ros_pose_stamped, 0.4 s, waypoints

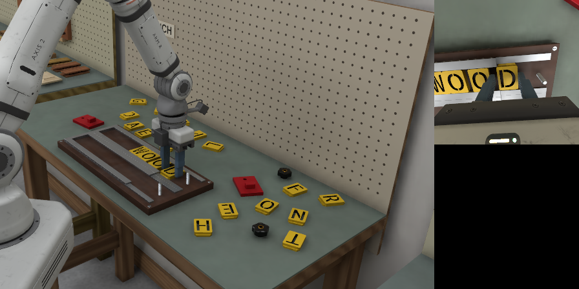R 394 -289 36, 1 -1 -100, -67 -74 0, 43. Base. Camera -721 -470 651, 90 6 -43, 9 -99 6
pose: {position: {x: 0.3940, y: -0.2887, z: 0.0355}, orientation: {x: 0.933, y: -0.359, z: 0.006, w: 0.001}}
gripper: {position: 0.0428}
base: {forward: 0.0000, left: 0.0000, turn_left: 0.000}

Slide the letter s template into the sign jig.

pose: {position: {x: 0.4264, y: -0.2530, z: 0.0388}, orientation: {x: 0.933, y: -0.359, z: 0.006, w: 0.001}}
base: {forward: 0.0003, left: 0.0000, turn_left: 0.000}
